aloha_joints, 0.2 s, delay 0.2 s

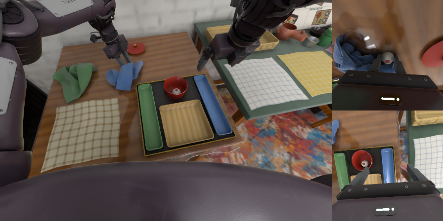R joints 138 47 -115 120 -74 16 -30, 476 -171 861, 33 7 -94, 20 -98 -1, 110. L joints 105 15 -130 44 -69 51 14, 639 191 718, -9 -26 -96, 95 -32 -1, 35. Torso joints 475. Base. Head 0 60. Camera 122 0 1168, 50 0 -87, 0 -100 0
[1.824, 0.262, -2.276, 0.769, -1.206, 0.893, 0.245, 0.32, 2.404, 0.829, -2.007, 2.090, -1.284, 0.280, -0.528, 1.00, 0.475, 0.000, 0.000, 0.000, 0.000, 1.046]

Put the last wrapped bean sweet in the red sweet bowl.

[1.920, 0.252, -2.322, 0.749, -1.285, 0.974, 0.220, 0.30, 2.404, 0.829, -2.007, 2.090, -1.284, 0.280, -0.528, 1.00, 0.475, 0.000, 0.000, 0.000, 0.000, 1.046]
